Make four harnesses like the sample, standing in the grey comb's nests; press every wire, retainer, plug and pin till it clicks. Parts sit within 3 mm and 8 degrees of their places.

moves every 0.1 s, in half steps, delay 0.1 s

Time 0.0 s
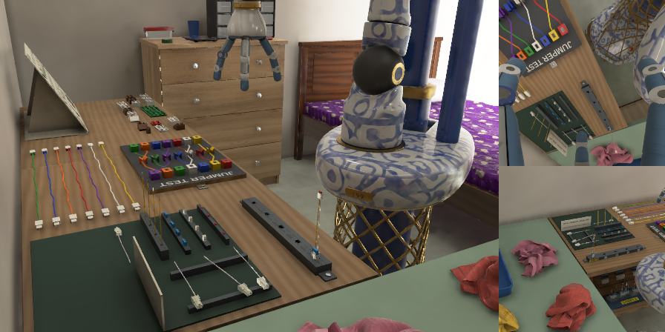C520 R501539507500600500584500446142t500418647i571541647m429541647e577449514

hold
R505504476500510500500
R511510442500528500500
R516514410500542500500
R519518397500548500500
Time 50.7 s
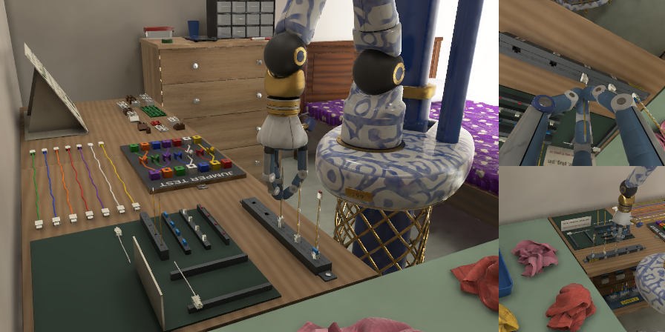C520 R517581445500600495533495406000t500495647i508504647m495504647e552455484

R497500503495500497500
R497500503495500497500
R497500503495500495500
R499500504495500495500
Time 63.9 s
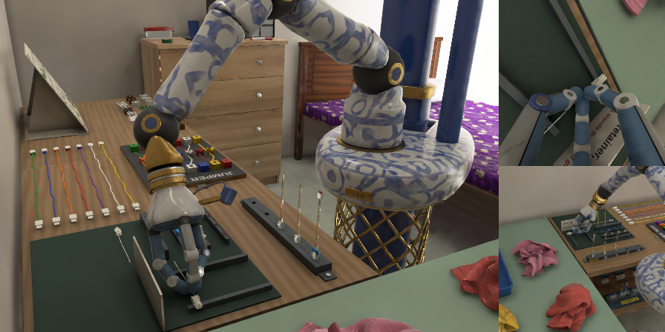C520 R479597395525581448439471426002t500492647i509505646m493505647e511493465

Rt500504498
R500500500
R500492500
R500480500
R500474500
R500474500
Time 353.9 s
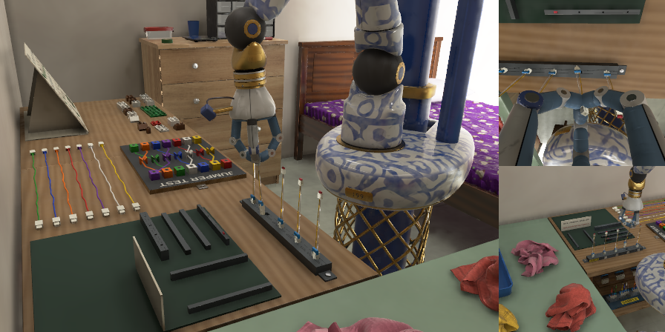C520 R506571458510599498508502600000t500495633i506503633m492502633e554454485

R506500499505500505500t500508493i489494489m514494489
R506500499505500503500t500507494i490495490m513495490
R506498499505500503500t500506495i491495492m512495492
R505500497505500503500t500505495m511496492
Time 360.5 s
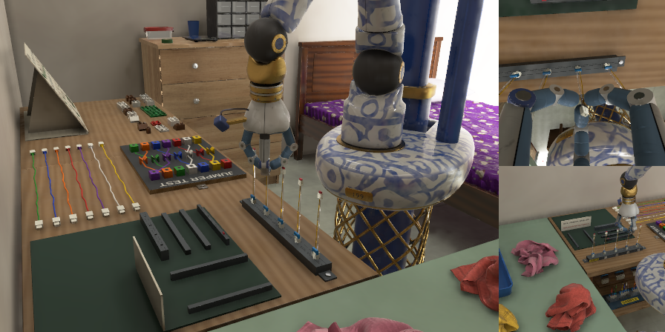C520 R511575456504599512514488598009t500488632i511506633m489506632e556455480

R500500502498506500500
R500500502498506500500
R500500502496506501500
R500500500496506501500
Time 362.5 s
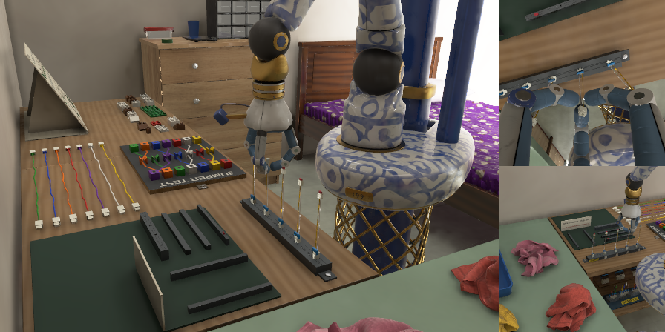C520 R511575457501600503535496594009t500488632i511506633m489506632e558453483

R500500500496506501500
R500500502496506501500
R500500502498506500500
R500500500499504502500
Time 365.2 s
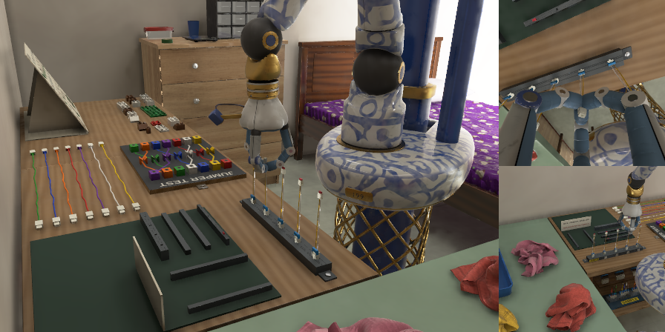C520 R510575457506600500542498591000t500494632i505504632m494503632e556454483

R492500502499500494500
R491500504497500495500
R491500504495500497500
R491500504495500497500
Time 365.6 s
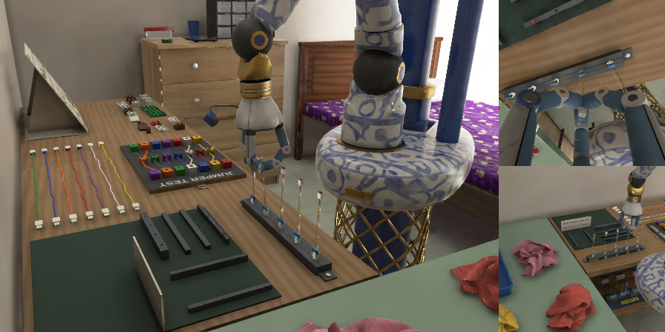C520 R508575457510600498542498591000t500494632i505504632m494503632e554454482

R490496502
R490494502498500499500
hold
R492494500
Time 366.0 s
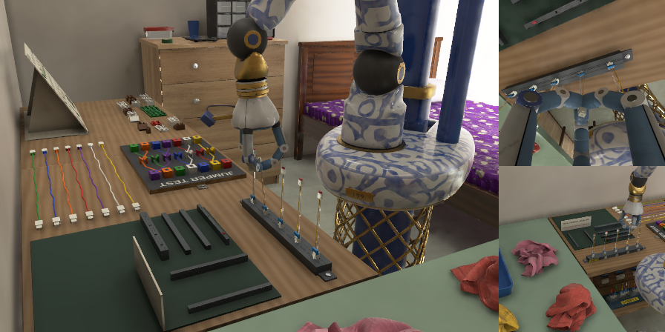C520 R508575458511599496541499591000t500494633i505504632m493503632e552455482

hold
hold
R490490500t500512489i484490483m518491484
R488486501t500514487i483489481m519490482
R488484501
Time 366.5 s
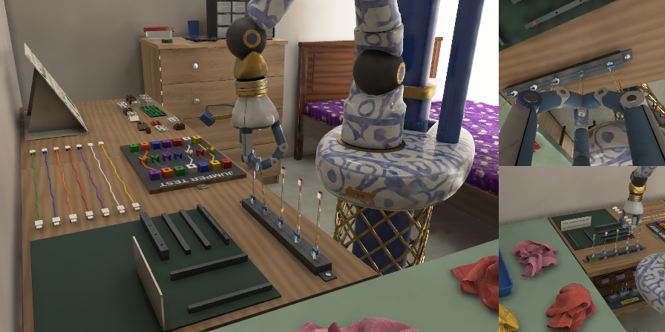C520 R507575458512599496541499591000t500494633i504504633m493503632e552455482

R486482501i482489480m520489480
hold
hold
hold
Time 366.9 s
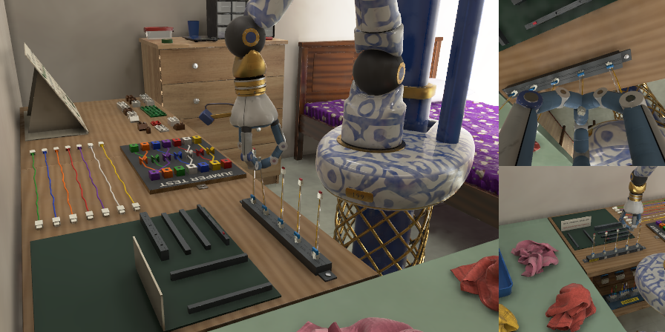C520 R507574458512599496541499591000t500494633i504503633m492503633e553455483

R487482499t500516485i481488477m522488477
R485480499m523488477
R485478499t500516484i480488476m523488476
R486476501
hold
R487488499
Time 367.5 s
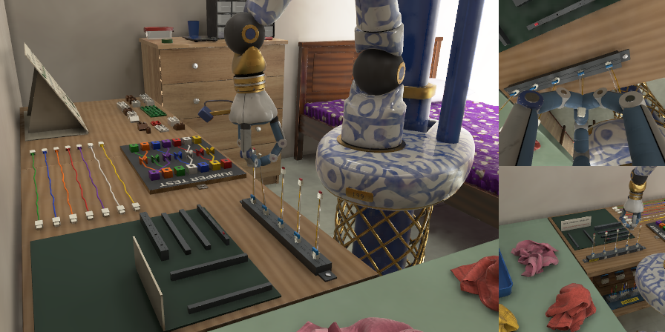C520 R507572458512599496541499591000t500495633i504503633m492504633e553454483

hold
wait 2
R490492500t500513487i483489480m521489480
R490494500t500512488i485490482m519490482
R492496500t500511489i486491484m518491484
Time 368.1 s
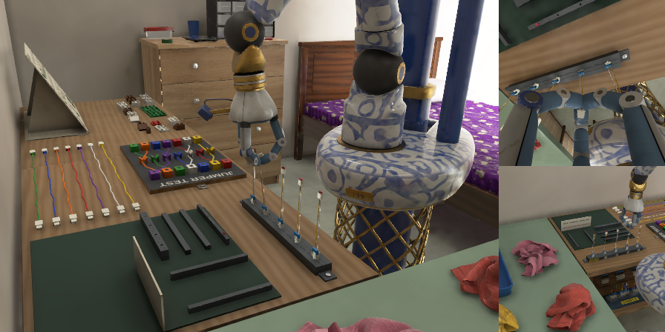C520 R507572458512599496541499591000t500495633i504503633m492504633e553454484

R492498500t500510490i487492485m517492485
R494498499t500509491i488492487m516492487
Rm515492488
R496498501t500508492i489493488
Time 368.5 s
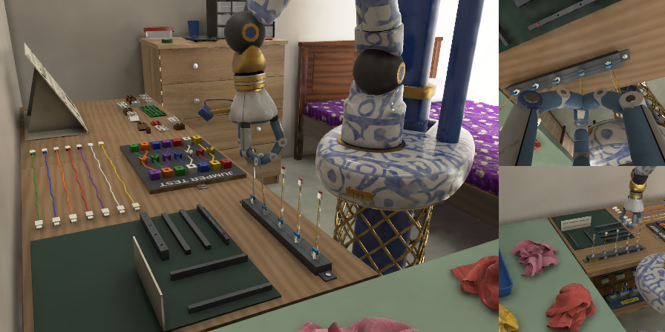C520 R507572458511599496541499591000t500495633i504503633m492504633e553454484

Rm514493489
R498498500
R500498500i490493489
Rt500508493
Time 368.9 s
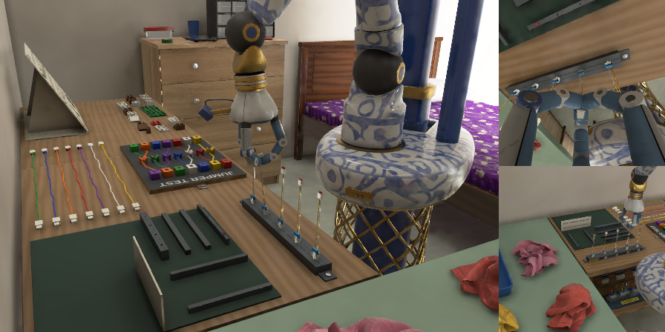C520 R507572458511599496542499591000t500494633i504503632m492503632e554454484

R500498500
Rm513494490
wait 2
Rt500506495i493495493m510496493
Rt500504496i495497494m508497495
R498498500t500503497i497498496m506498497
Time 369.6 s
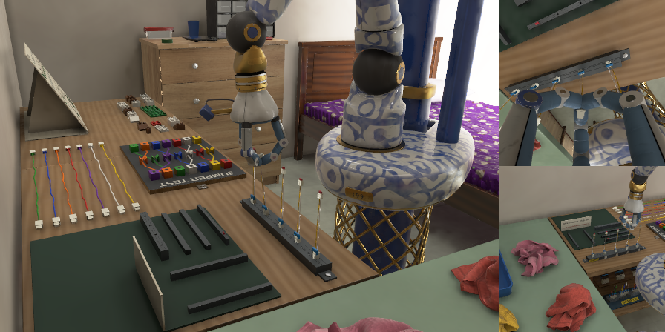C520 R507572458511599496542499591000t500494633i504503632m492503632e554454484

Rt500502498i498498497m505499498
Rt500501499i499499498m504499499
Rm503499499
Ri499499498m502499499
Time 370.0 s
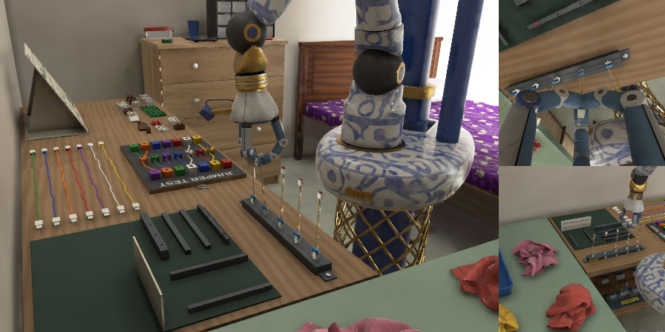C520 R507572458511599496542499591000t500493633i505503633m493504632e554454484

R498498500m502499500
Rt500501499i499500499m501499500
Ri500500499
hold
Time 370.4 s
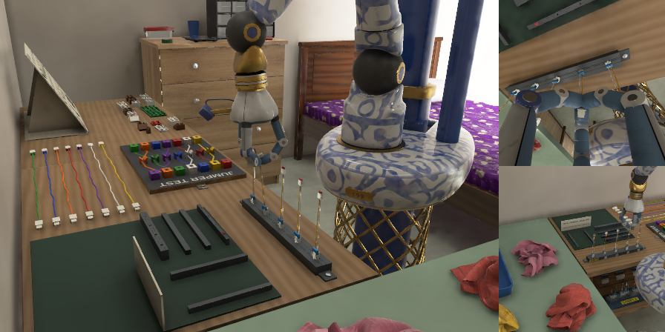C520 R507572458511599496542499591000t500493633i505503633m492504633e554454484

R498496500
R498496500
R498496500
R498496500
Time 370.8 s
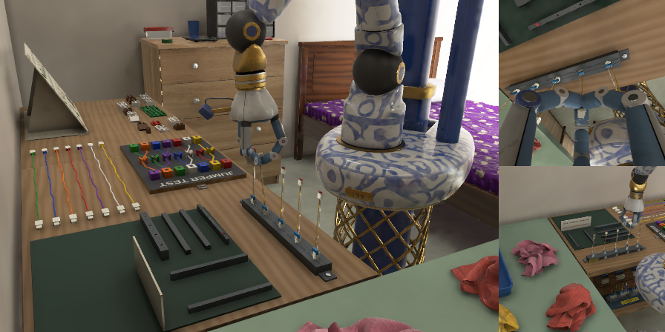C520 R507572458511599496542499591000t500493633i506503632m491504634e554454484

R498494500
hold
Rm503499498
hold
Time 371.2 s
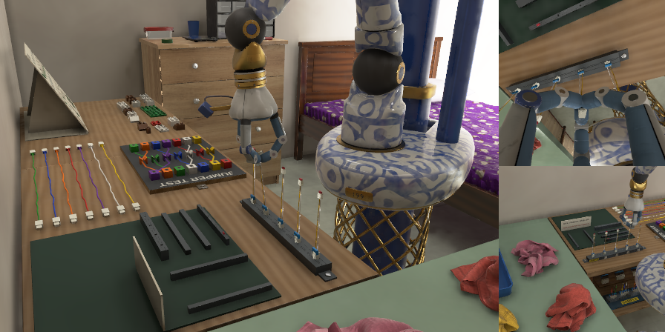C520 R507571458511599496542500591000t500493632i506504632m491505634e554454485

hold
R500498500502500501500
hold
R502498500502500501500
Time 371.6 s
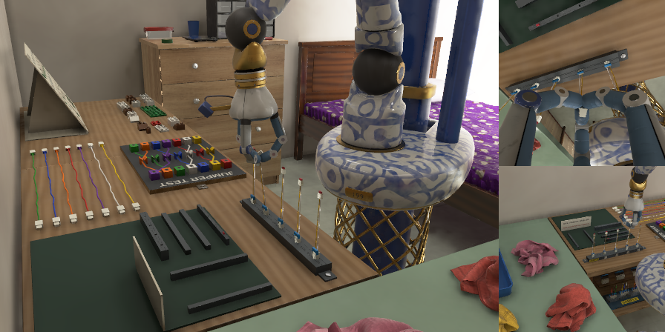C520 R507571458510599497541499591000t500493633i506504632m492505634e554454485

R502500500504500501500
R502500500505500503500t500500499
R501498498505500503500
R502498500
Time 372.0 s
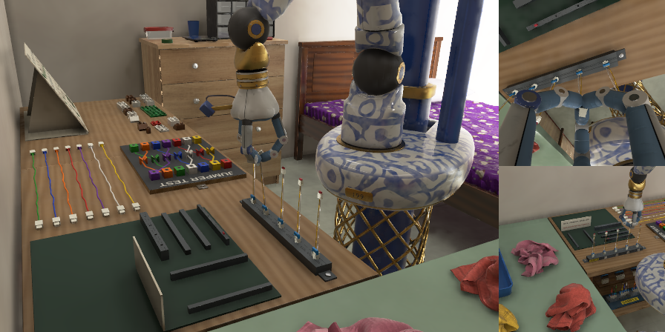C520 R507571458509600499542497591000t500492633i506504632m492505633e555454484

hold
Rt500501500
hold
hold
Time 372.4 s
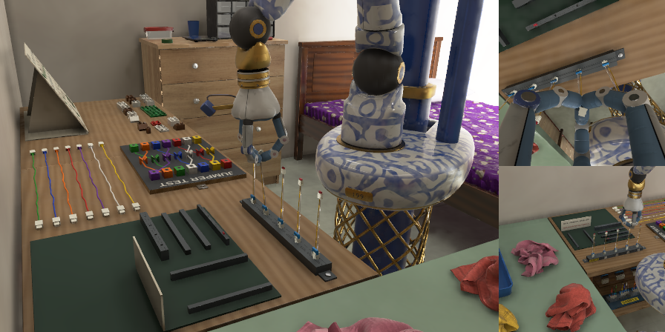C520 R507571458508600500542497591000t500492633i506504632m493504633e556453484

R500498500502500500500
R500496500
R500494500502500501500
R500494500502500501500
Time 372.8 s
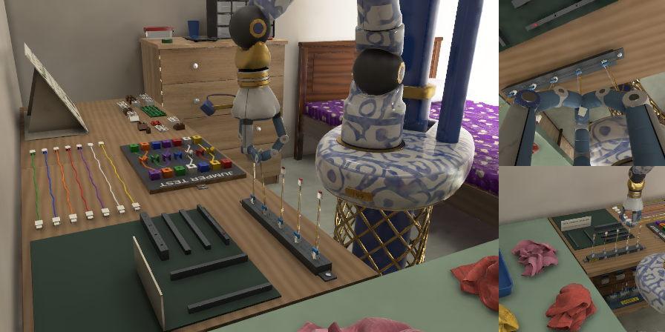C520 R507570458508600501542496591000t500492633i506504632m493504633e556453484

R500494500502500501500
R500494500502500501500
R500492500502500501500
R500494500502500501500
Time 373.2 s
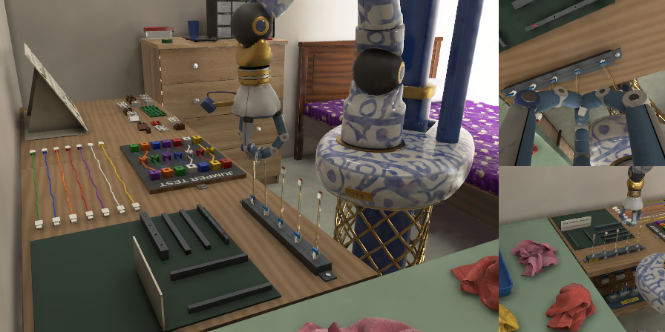C520 R507569458507600503542495591000t500492633i506504632m493504633e557453485

R500494500502500501500
R500494500502500501500
hold
hold
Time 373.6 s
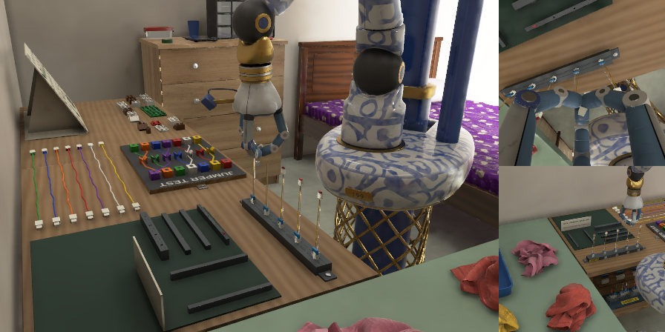C520 R507568458506600504542493591000t500492633i506504632m493504633e558453485

R500500500
hold
hold
hold
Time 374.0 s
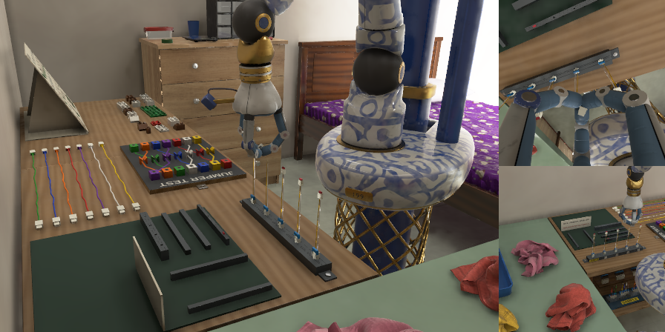C520 R507568458506600504542493591000t500492633i506504632m493504633e558453485

hold
hold
hold
hold
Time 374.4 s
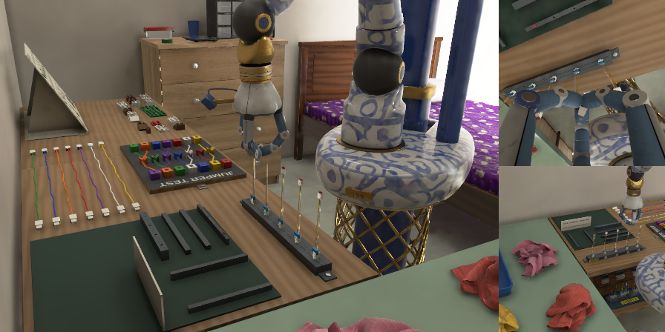C520 R507568458506600504542493591000t500492633i506504632m493504633e558453485

hold
hold
hold
hold
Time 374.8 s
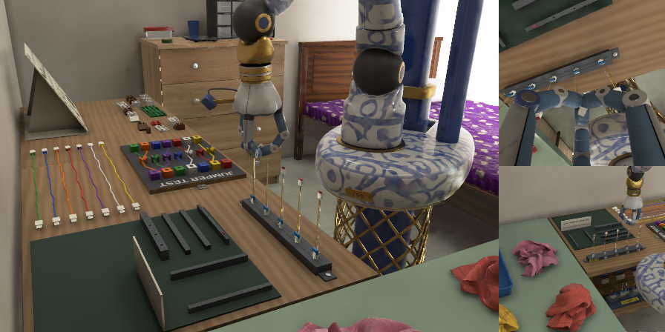C520 R507568458506600504542493591000t500492633i506504632m493504633e558453485

R493500496t500502499i498498499m502499498
R484500491m503498498
R474502487
R468504487i497498498
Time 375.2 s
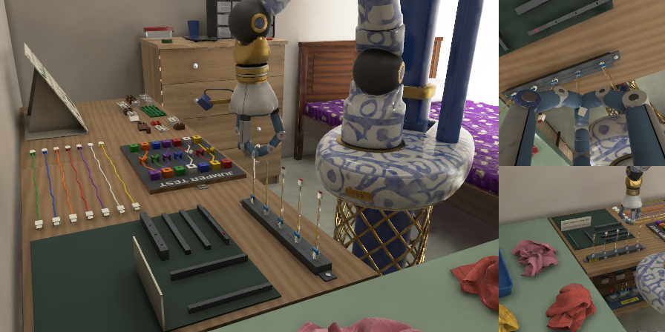C520 R505568457506600504542493591000t500492633i506504632m493504633e557453484

R463506484
R461508484t500503498
R461510484
R463514484
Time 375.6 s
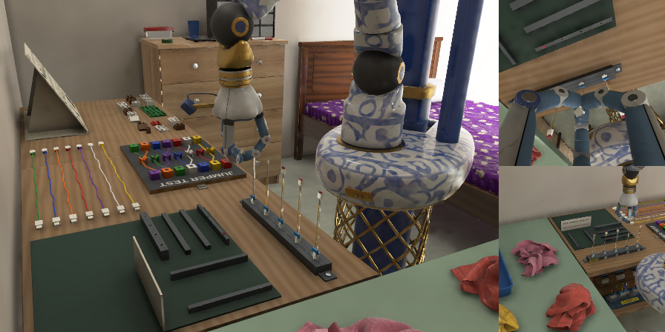C520 R497569454506600505542493591000t500492633i505503632m493504633e552456478

R463520484
R461524484
R464528486500500500500
R466532485
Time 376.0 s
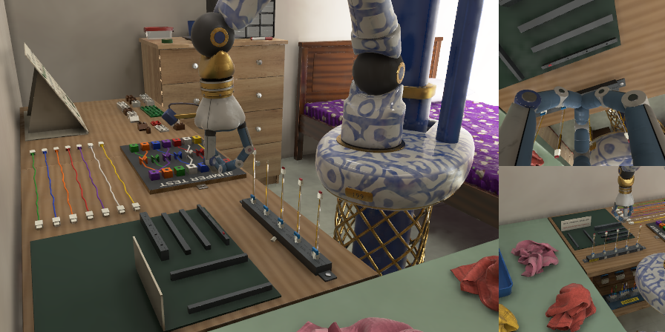C520 R489574451507600505542493591000t500492633i506504632m493504633e545461473

R466534485
R464532488
R464532488
R466534485
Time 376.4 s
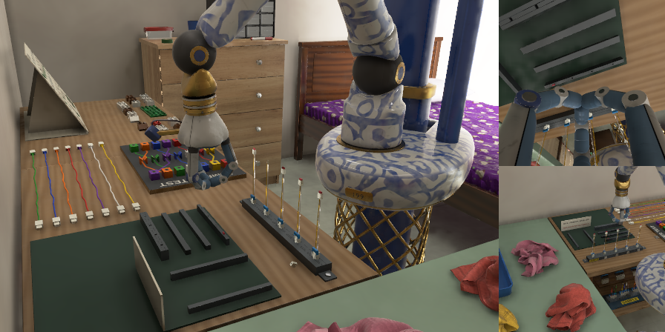C520 R482581448507600505542493591000t500492633i506504632m493504633e538467467

R466534485
R464532486
R462528486
R460524487
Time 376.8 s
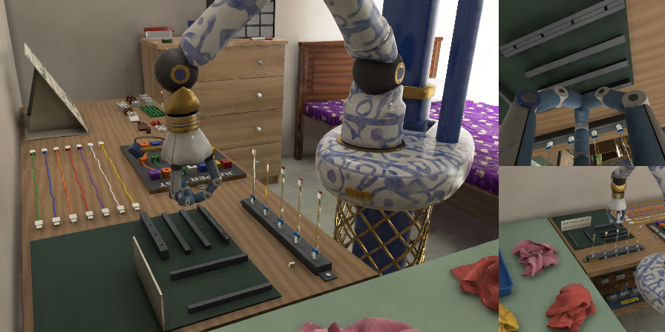C520 R474588445507600505542493591000t500492633i506504632m493504633e531474463

R457520483
R457514483
R455510484t500502498
R455506482
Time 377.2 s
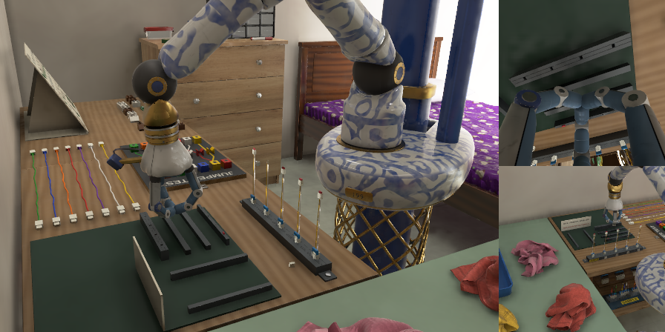C520 R465591442507600505542493590000t500492633i506504632m493504633e525482460

R455504482i498499498
R453502484
R453500484
R453500482i498499499
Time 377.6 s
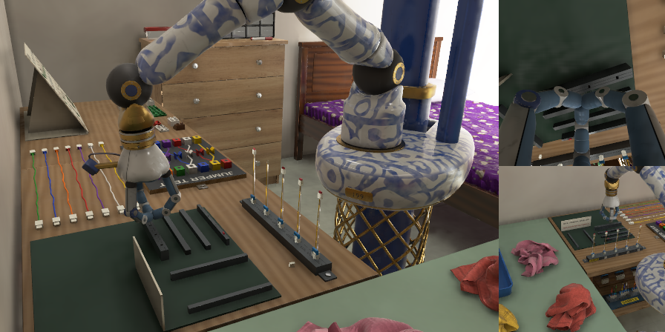C520 R455592438507600505542493590000t500492633i506504632m493504633e519490458

R453502482
R453502482
R453502482
R455502484
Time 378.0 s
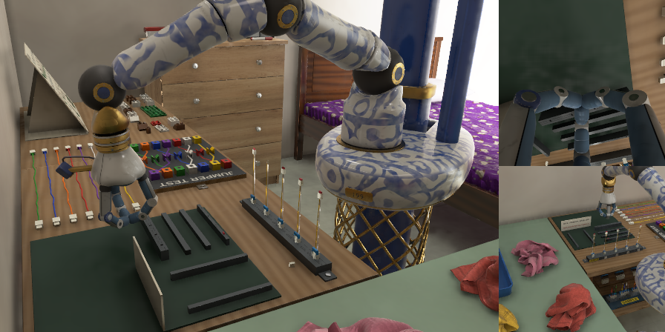C520 R445592435507600505542493590000t500492633i506504632m493504633e513499458

R460508487
R469514489
R482518492t500503499i497498499
R491520496
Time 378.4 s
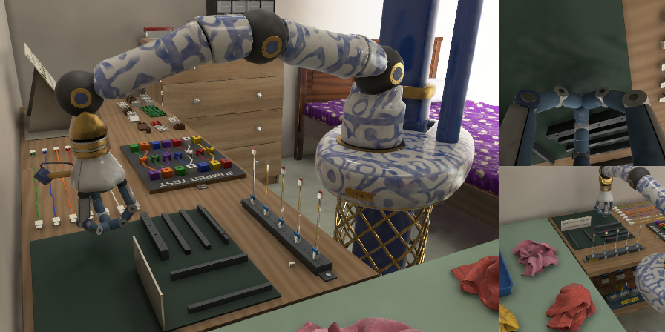C520 R437594432507600505542493590000t500492633i506504632m493504633e506512459

R498520499
R500520500i497498498
R500512500t500502498
hold
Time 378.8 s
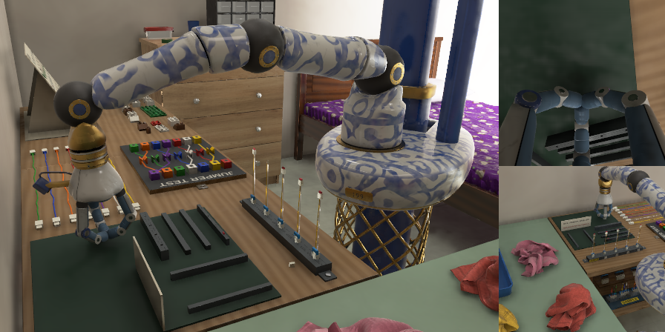C520 R437599432507600505542493590000t500492633i506504633m493504633e505516459

hold
hold
R502468500i498499498
R508440498500496500500
R531434493500484498500t500500499i500500499m501500498
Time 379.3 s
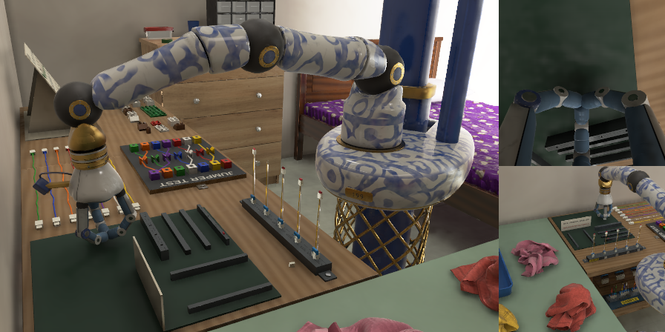C520 R436597432507600505542493590000t500492633i506504632m493504633e505515459

R560450484497472495500t500495500i504503500m497502499
R585464476496460491500t500492500i507504501m494504500
R600474473495452489500
R606480471495450489500
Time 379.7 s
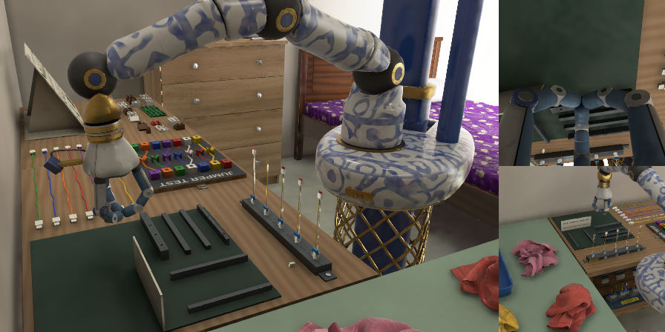C520 R448586429509600504524494597007t500488633i509506632m491505632e513499457

R608480471493448489500t500499500
R606480469493448489500e545442506
R608480469495448489500e541450509
R608482469495448489500
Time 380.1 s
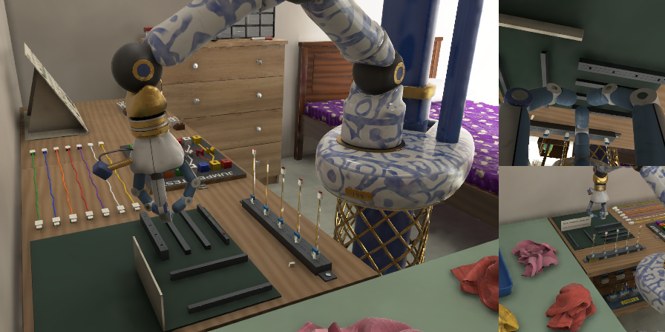C520 R470581422514599503487498599015t500484633i513508633m487508633e524484457

R608482469495448489500
R606480469495448489500
R604482472495450489500
R597494477495456489500
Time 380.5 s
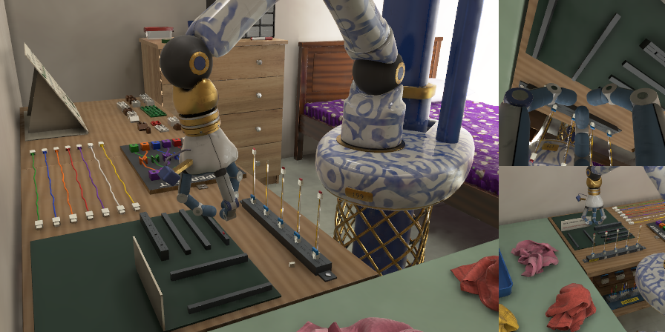C520 R493578415519598506451504587015t500484633i513508633m487508633e533476458

R588508482496464491500
R562528494497478495500
R540544505
R527552510500498498500
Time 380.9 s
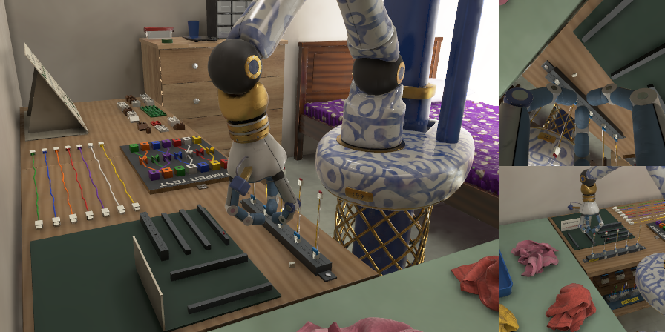C520 R511579412522597509430509571015t500484633i513508633m487508633e539472458

R521552511
R514546509
R512540506
R509534504
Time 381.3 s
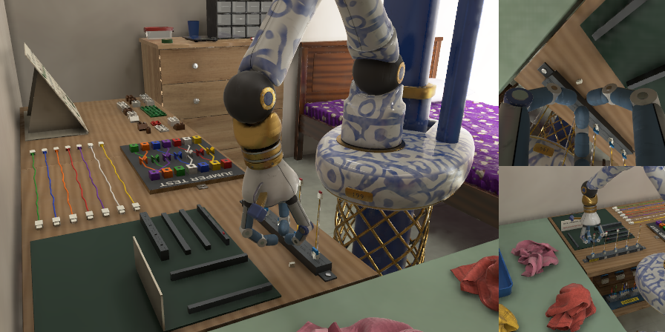C520 R516590414523597509429510570015t500484633i513508633m487508633e538475455

R507532504
R505520503
hold
hold
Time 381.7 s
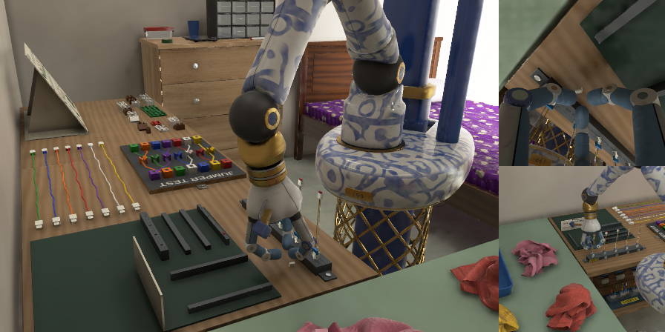C520 R517596414523597509430510570015t500484633i513508633m487508633e537477453

hold
R500510502499504502500
R501522504499510502500
R503524503499510502500
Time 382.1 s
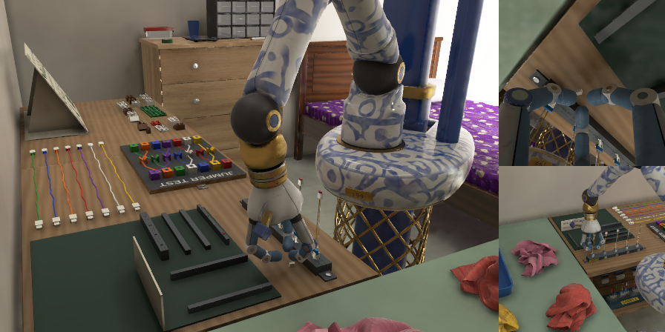C520 R517598414522597508431510571015t500484633i513508633m487508633e537477453

R503520503
R502510501
hold
R500500500
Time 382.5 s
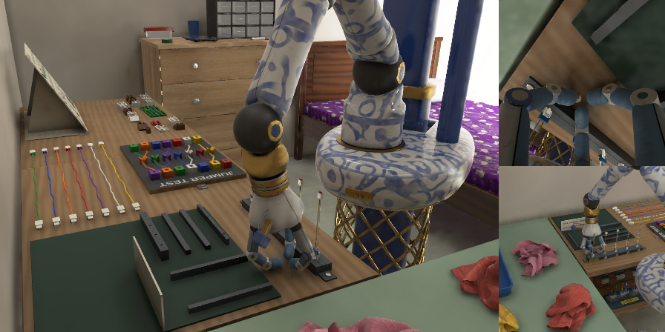C520 R518601415522597507433510574015t500484633i513508633m487508633e537479452

R500500500500502500500
hold
hold
R502502501
R502506501
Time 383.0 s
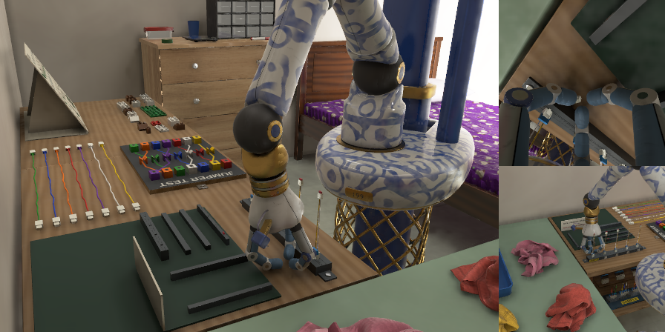C520 R518601415522597507434510574015t500484633i513508633m487508633e537479452

hold
R502502500
hold
hold
Rt500503500i497498500m502498500
